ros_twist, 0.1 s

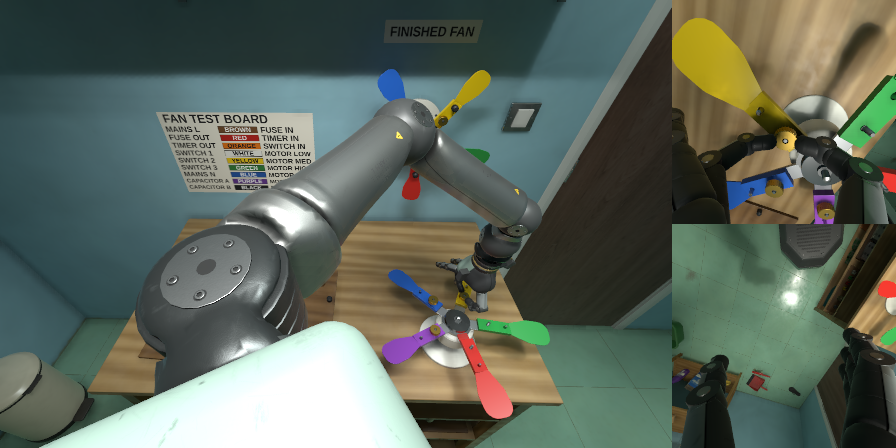R 521 -270 453, 0 0 -100, 0 100 0, 126, tips 0 -75 145, 23 74 147, 0 74 147, -23 74 147. L 590 328 116, 2 7 -100, -23 -97 -8, 18, tips 0 20 129, 23 -103 128, 0 -15 130, -23 -103 129. Base. Head 64 42. Camera 92 75 785, 32 66 -67, 90 -44 0

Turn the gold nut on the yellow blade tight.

right_twist: {linear: {x: 0.000, y: 0.000, z: 0.000}, angular: {x: 0.00, y: 0.00, z: 0.00}}
right_gripper: {position: 0.126}
right_thumb: {thumb_x: 0.000, thumb_y: 0.000, thumb_z: 0.000}
right_index: {index_x: 0.000, index_y: 0.000, index_z: 0.000}
right_middle: {middle_x: 0.000, middle_y: 0.000, middle_z: 0.000}
right_ring: {ring_x: 0.000, ring_y: 0.000, ring_z: 0.000}
left_twist: {linear: {x: -0.002, y: -0.001, z: 0.009}, angular: {x: -0.02, y: -0.04, z: 0.96}}
left_gripper: {position: 0.019}
left_thumb: {thumb_x: 0.000, thumb_y: 0.000, thumb_z: 0.000}
left_index: {index_x: 0.000, index_y: 0.000, index_z: 0.000}
left_middle: {middle_x: 0.000, middle_y: 0.000, middle_z: 0.000}
left_ring: {ring_x: 0.000, ring_y: 0.013, ring_z: 0.012}
cmd_vel: {linear: {x: 0.000, y: 0.000}, angular: {z: 0.00}}
head: {pan: 0.00, tilt: 0.00}
